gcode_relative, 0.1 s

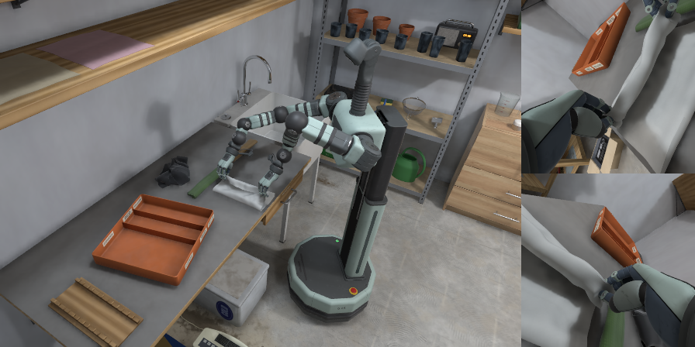R 625 -58 911, 10 11 -99, 66 73 14, 0, tips 14 40 101, 20 49 105, 4 47 104, -11 43 102. L 444 68 911, 2 3 -100, -79 -61 -4, 0, tips 10 -45 99, 19 -48 105, 2 -49 105, -11 -42 102. Base. Camera 602 1333 2039, -8 -78 -62, -100 8 3

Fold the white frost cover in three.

T2 G91 G1 X0.0 Y0.0 Z0.0 A0.0 B0.0 C0.0 S0.1
